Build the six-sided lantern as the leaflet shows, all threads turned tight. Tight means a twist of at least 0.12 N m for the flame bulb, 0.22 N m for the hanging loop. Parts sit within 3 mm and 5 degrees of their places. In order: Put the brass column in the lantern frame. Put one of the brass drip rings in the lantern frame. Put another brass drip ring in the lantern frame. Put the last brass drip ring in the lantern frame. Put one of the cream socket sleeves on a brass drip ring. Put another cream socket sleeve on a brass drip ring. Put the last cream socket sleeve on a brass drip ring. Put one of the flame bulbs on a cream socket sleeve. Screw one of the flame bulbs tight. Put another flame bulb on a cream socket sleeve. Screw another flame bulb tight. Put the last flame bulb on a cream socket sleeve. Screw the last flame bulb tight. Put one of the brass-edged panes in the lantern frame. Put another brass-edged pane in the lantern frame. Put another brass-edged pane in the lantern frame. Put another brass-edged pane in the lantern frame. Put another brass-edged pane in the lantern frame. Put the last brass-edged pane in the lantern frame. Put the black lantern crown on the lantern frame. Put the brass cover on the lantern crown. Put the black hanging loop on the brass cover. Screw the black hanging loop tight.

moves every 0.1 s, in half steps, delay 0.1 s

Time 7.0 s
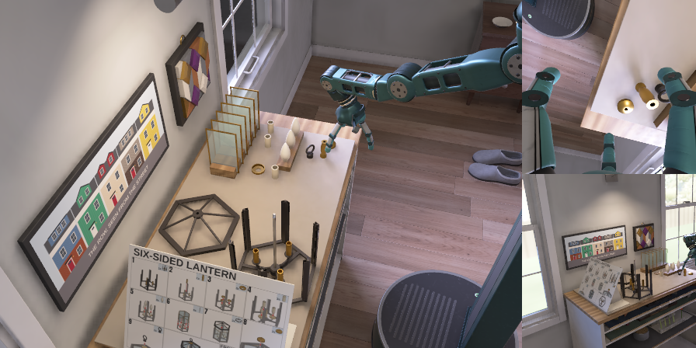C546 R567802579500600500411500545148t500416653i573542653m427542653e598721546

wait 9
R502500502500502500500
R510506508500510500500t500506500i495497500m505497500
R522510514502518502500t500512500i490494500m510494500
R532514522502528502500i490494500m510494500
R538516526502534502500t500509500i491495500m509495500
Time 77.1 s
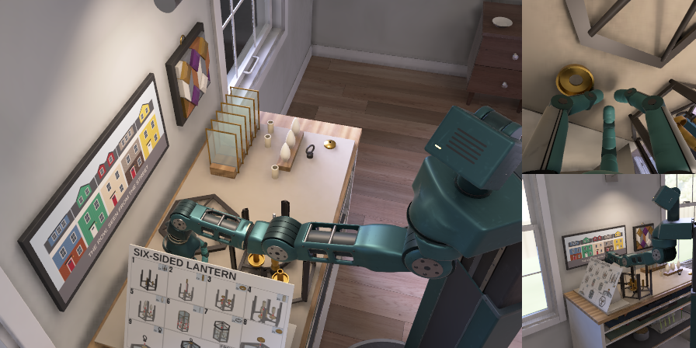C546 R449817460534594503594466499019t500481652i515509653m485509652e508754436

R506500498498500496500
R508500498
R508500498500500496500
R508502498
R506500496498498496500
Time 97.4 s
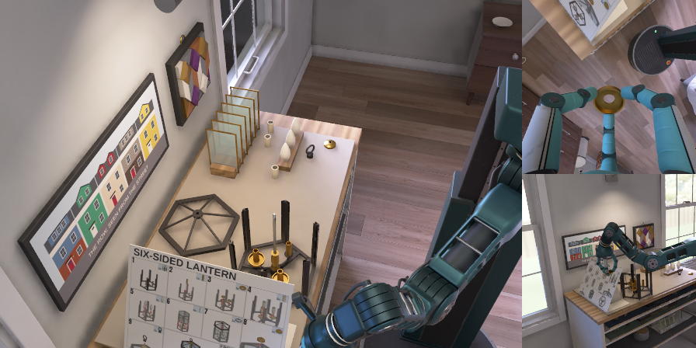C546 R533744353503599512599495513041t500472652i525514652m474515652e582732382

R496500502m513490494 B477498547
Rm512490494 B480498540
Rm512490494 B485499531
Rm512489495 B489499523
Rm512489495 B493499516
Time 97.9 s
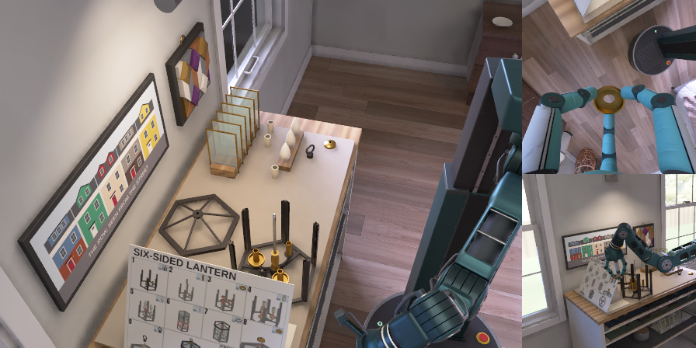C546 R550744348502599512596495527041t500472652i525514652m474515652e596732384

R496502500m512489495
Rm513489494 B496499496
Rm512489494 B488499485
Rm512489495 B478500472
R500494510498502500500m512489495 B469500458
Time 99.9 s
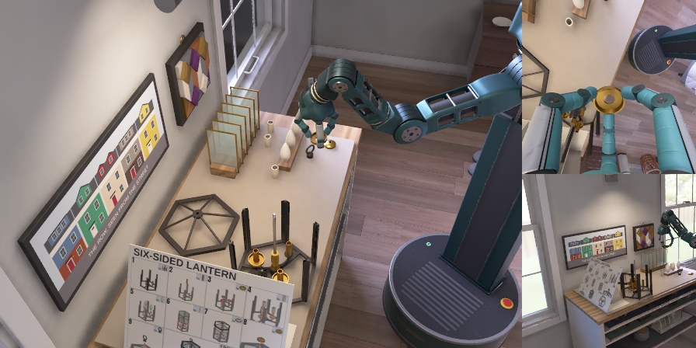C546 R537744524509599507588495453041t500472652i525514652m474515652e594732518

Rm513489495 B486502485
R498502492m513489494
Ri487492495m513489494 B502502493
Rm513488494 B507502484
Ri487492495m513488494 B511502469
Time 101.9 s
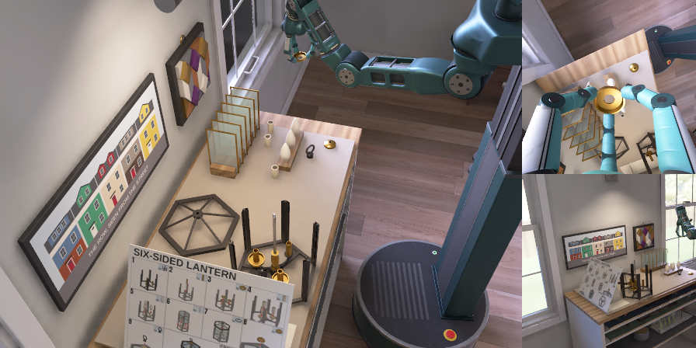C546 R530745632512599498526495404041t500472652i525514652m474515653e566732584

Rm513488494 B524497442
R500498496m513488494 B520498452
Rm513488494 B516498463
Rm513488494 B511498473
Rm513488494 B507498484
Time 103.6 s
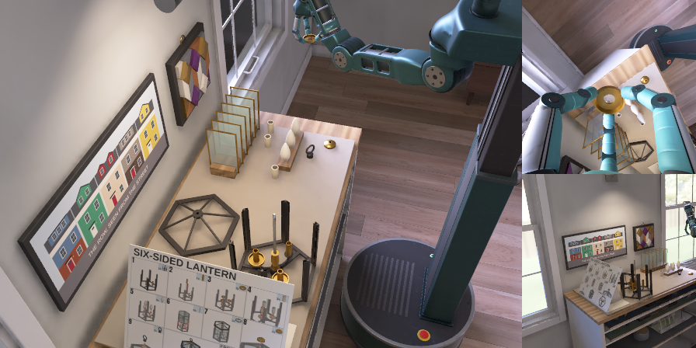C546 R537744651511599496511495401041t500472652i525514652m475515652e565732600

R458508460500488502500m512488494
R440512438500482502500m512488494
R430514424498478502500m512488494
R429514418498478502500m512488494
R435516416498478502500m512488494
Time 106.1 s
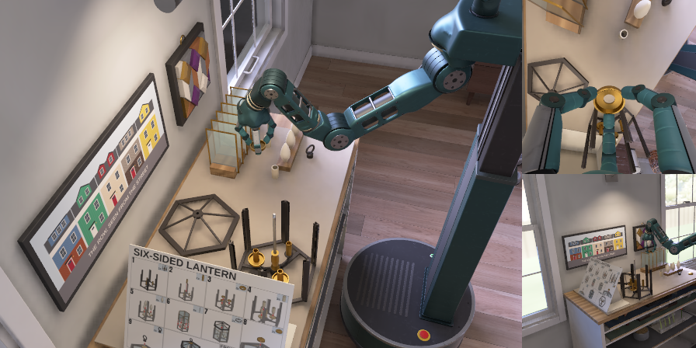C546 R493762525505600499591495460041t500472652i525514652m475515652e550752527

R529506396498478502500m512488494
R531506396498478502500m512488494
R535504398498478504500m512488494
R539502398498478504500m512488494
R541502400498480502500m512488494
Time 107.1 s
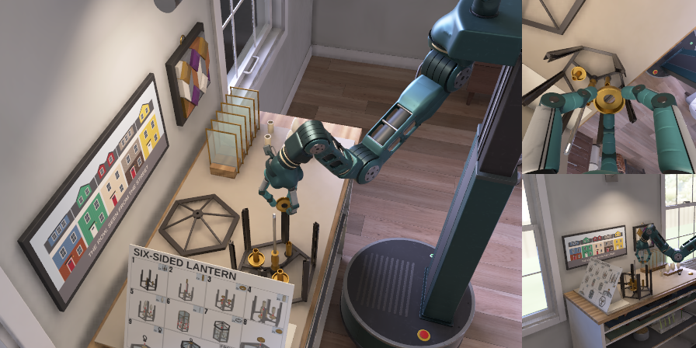C546 R511769472501600499600499496041t500472652i525515652m475515652e566757499

R512572466502492502500m512488494
R504564488i489493496m512488495
R500548500i489493496m512488495
R500534502i489493496m512488495
R500518500500498500500i489493496m513487494
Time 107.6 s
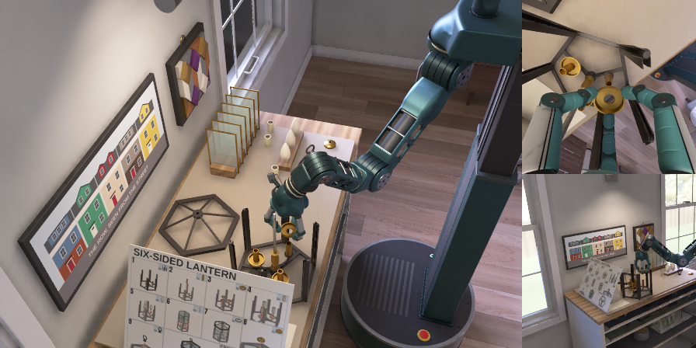C546 R513784467500600500600500500041t500472652i525515652m474515652e572764501

R500506500i489492496m513487494
R500500500500500500500i489492496m512487494
Ri489492496m512487494
R500504502i488492496m512487494
R500522502i489492496m512487494
R498542502i489492495m512487493
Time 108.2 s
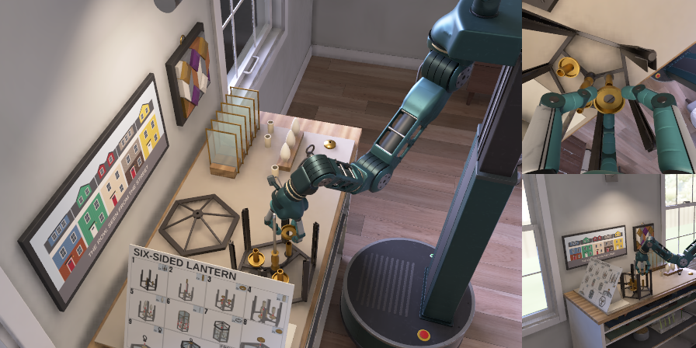C546 R513785467500600500600500501041t500472652i525515653m474515652e573766502

R498544502i489492495m512487493
R500534502498500502500m512488494
R500524500i489492495m512488494
R500518500i489492496m511488495
R500514500i489492496m511488495
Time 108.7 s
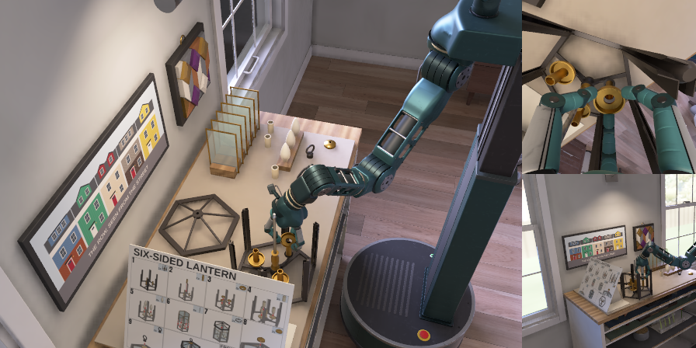C546 R513795467499600499600501501041t500472652i525515652m475515652e576769504

R500510500i489492496m511488495
Ri489492495m512487494
Ri489492495m512487494
Ri489492495m512487494
Ri489492495m512488494
R500504500i489492495m512488494
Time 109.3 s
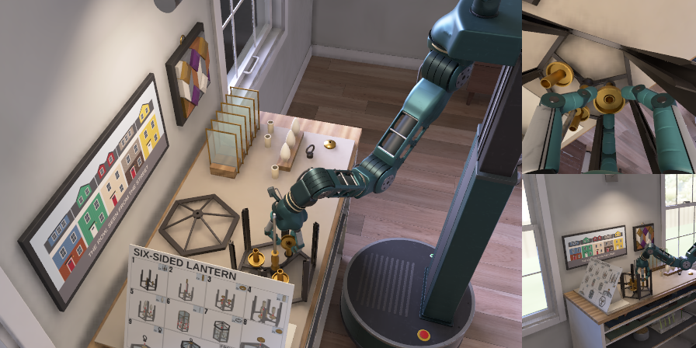C546 R513797467499600499600501501041t500472652i525515652m474515652e576770504

R500520500500500498500i489492495m512488494
R502536500i489493496m512487494
R502540500i489493496m512487494
R502536500i489493496m512487494
R500528500i489492495m512487494
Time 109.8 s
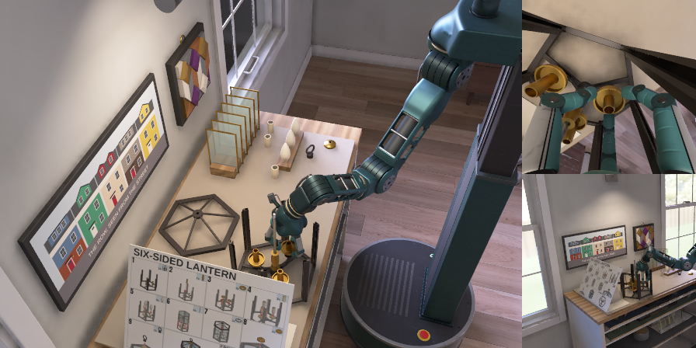C546 R513805467500600499600500501041t500472652i525515652m474515652e578772506

R500520500i489492496m512487494
R500514500i489492495m512487494
R500510500i489492495m512487494
Ri489492495m512487494
Rm512488494
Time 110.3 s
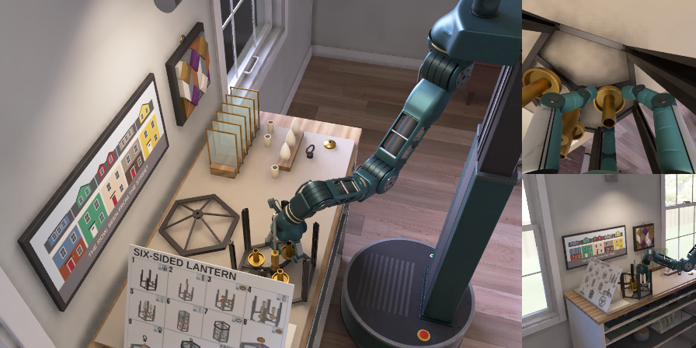C546 R513808467500600499600500501041t500472652i525515652m474515652e579773507

Ri489493496m512488494
Ri489493496m512487494
Rt500509497i492494497m509491496
Rt500503499i497498499m503497499
Rt500499500i501500500m499500500
Rt500499500m499501500
Rt500498500i502501500m499501500
Rt500498500i502501500m498501500
Rt500496500i504502500m497502500
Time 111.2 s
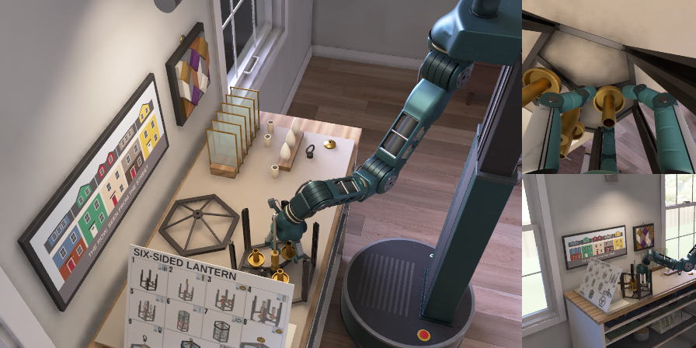C546 R513808467500600499600500501047t500469653i528516653m472516653e579773507

Rt500496500
Ri502501500m499501500
hold
R500496500
R500472500
R500444500
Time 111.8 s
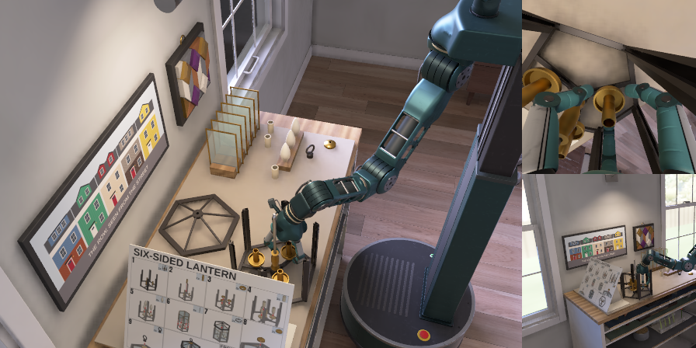C546 R513808467500600499600500501053t500465653i530517653m470517653e578772506

R500416500
R500398500
R500388500
R498390504502502498500
R490394516502510498500
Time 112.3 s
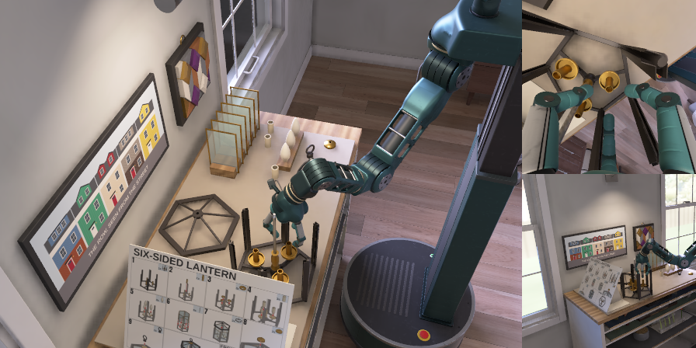C546 R513783467500600499600500500053t500465653i530517653m470517653e571763500

R482404534500518500500
R468436564500524500500
R457468588502526498500
R455492602502528496500
R459506604502526496500
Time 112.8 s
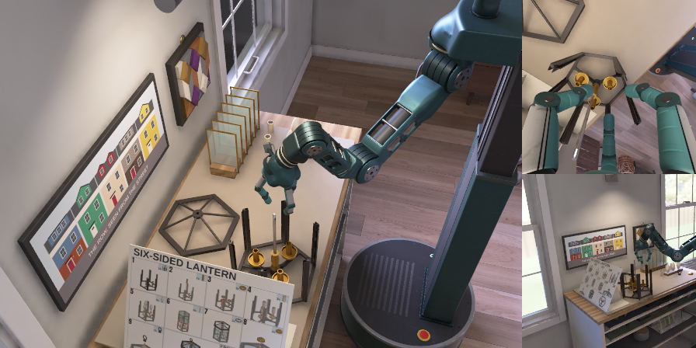C546 R506765483501600500598499481053t500465653i530517653m470517653e560755505

R465514604504526496500
R469516604504526496500
R475518606504528494500
R481518608504526494500
R487518604504524496500
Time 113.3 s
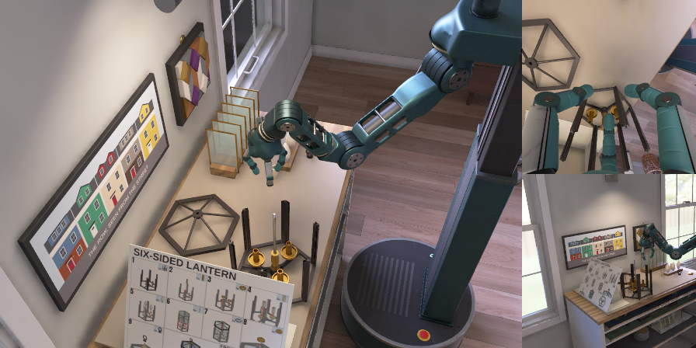C546 R498769515507600502589495455053t500465653i530517653m470517653e555757520

R491518590502522496500
R496510552502514498500
hold
R500500498
R500500498
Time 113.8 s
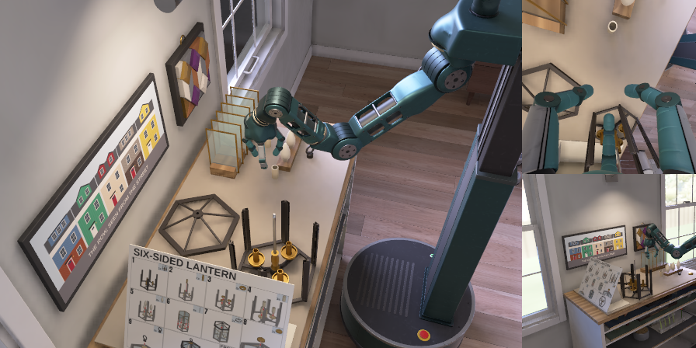C546 R497771527508600502584494446053t500465653i530517653m470517653e554758526

hold
B505500502
B511500505
B512500506
hold
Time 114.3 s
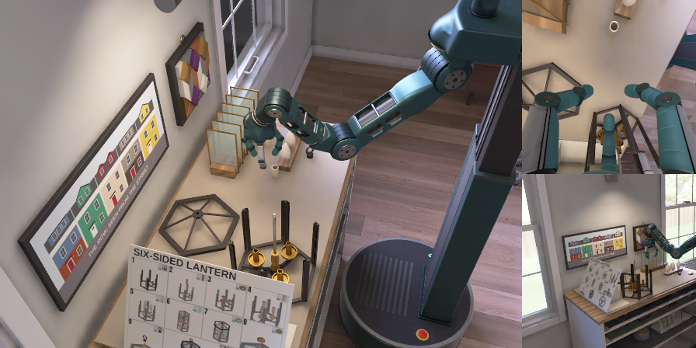C546 R495771527508600502584494446053t500465653i530517653m470517653e551758527

hold
hold
hold
hold
hold
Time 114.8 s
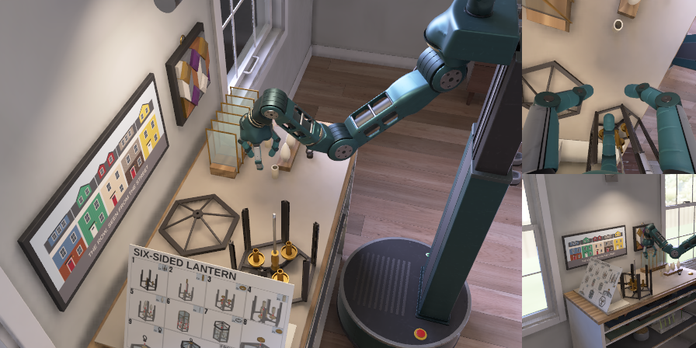C546 R494771526508600502584494447053t500465653i530517653m470517653e551758526

hold
hold
hold
hold
R498506526500506498500t500505500i496498500m504498500
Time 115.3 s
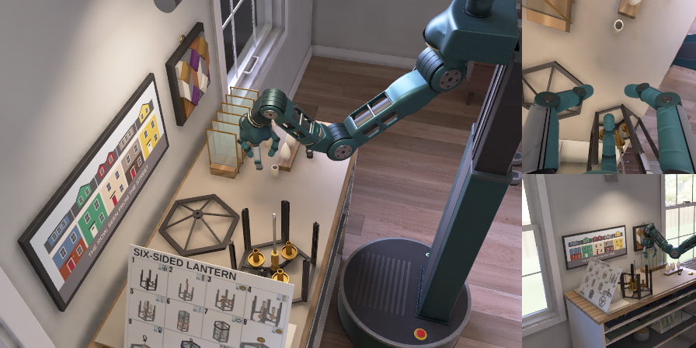C546 R494771526508600502584494447053t500465653i530517653m470517653e551758526

R498512554500514498500i495497500m505497500
R500516580500522498500t500505500
R503518596502528498500t500505500i496497500m504497500
R509520602502530498500t500504499i495497499m504497499
R515520602502530498500t500502500i498499500m502499500
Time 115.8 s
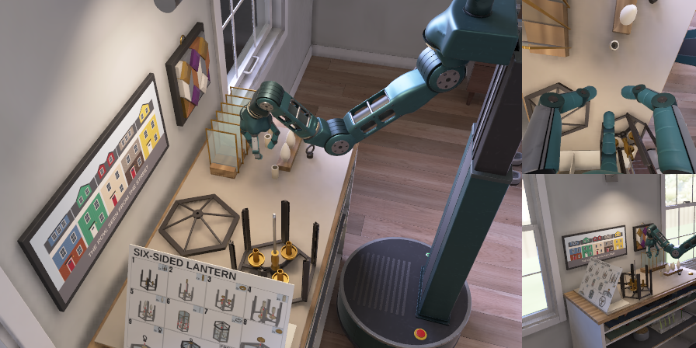C546 R495776548511599501571493430039t500473652i524514653m476514652e551760538

R521522600504532500500
R525524598504532502500
R525526598504530504500
R523528598504528506500
R517532598504528508500
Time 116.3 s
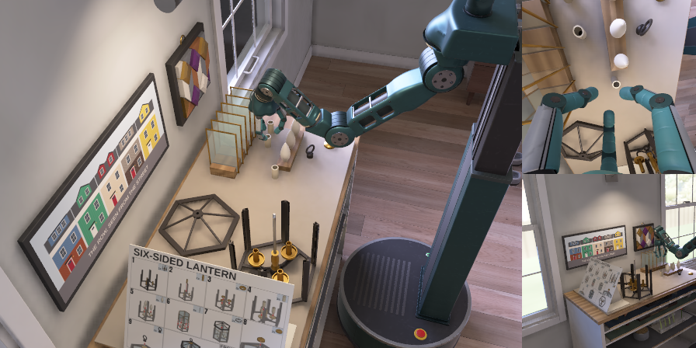C546 R502783574508600500549496413037t500473653i523513653m477514653e557765551

R509536596502526510500
R495548586502518510500
R482558572500510508500
R478558548500504506500
R480552528500500504500
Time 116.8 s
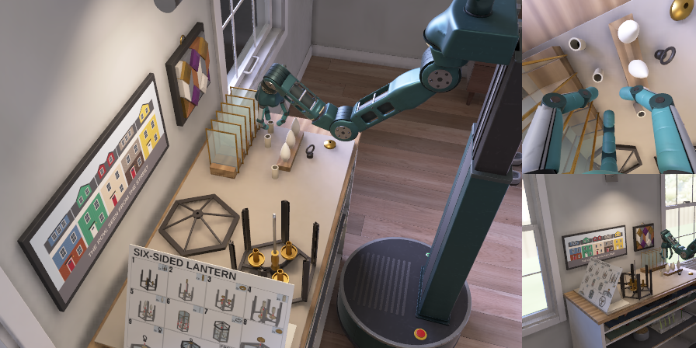C546 R501794595502600500535499406037t500473653i523513653m477514653e561768560

R488542510
R496532502500498502500
R500518498
hold
hold
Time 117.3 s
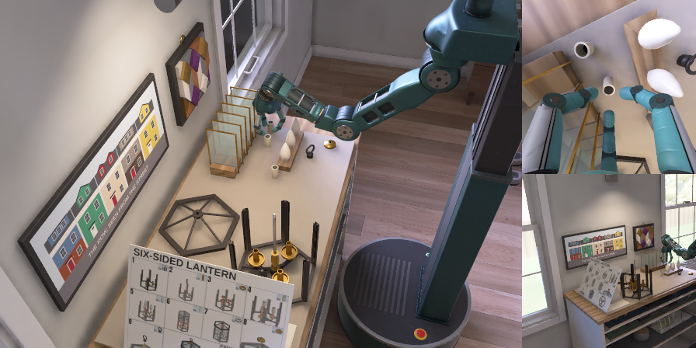C546 R499803597500600500536500407037t500473653i523513653m477514653e563769561

R498522502
R498544502
R500546502
R502534500
R500524500
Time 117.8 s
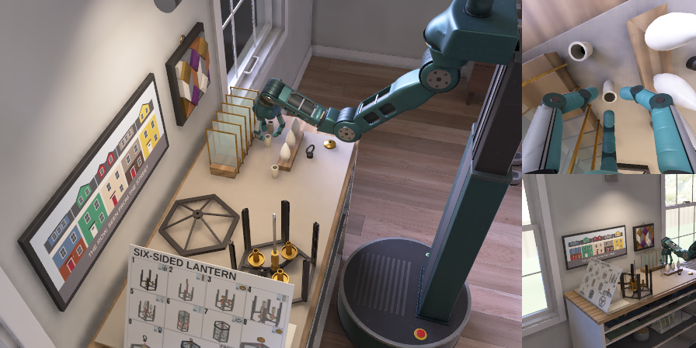C546 R498811597500600500536500407037t500473653i523513653m477514653e565771560

R500518500
R500510500
hold
hold
hold
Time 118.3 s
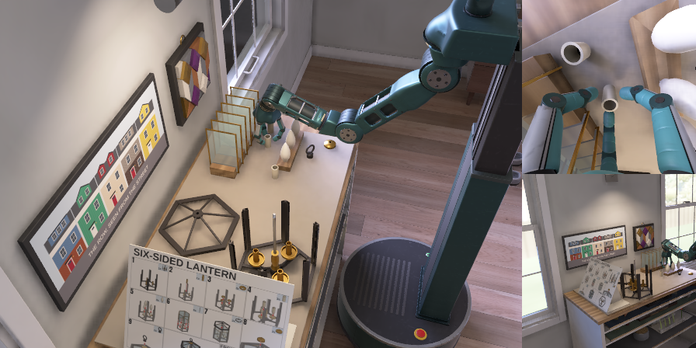C546 R499814597500600500536500407037t500473653i523513653m477513653e566772560

Rt500505500i496497500m504497500
hold
Rt500505500i495497500m505497500
Rt500505500i495497500m505497500
Rt500505500i495497500m505497500
Rt500505500i495497500m505497500
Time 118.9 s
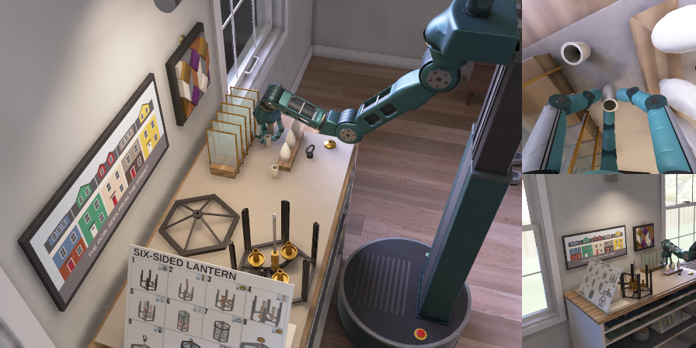C546 R499814597500600500536500407023t500481653i517510653m483510653e566772560

Rt500505500i498499500m502499500
Rt500502499i496498498m504498498
Rt500505497i492495495m508495495
Rt500508495i487493493m512493493
R500486500
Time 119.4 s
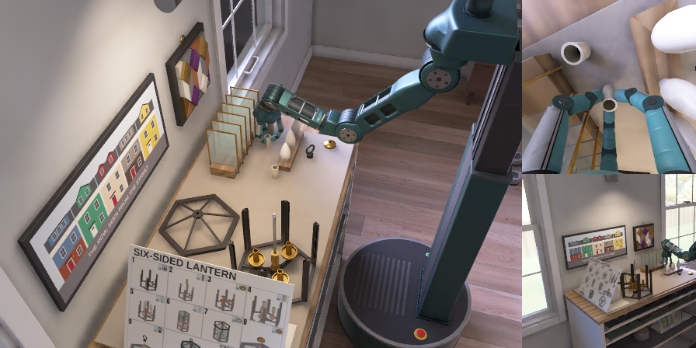C546 R499814597500600500536500407019t500482652i516509652m485509652e566772560

R500458500
R504430494500500498500
R514414482498500494500
R518414458496498488500
R518426432494494484500
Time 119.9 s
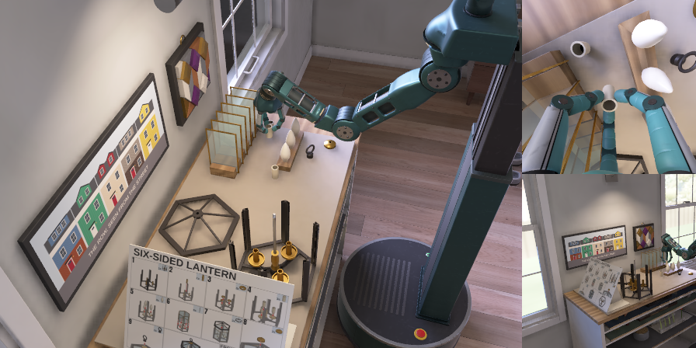C546 R501794591505600498537496407019t500483652i515509652m485509652e561768559

R507438414496488484500
R487446406496482488500
R471450404496478494500
R463454406498476498500
R461456406498474500500
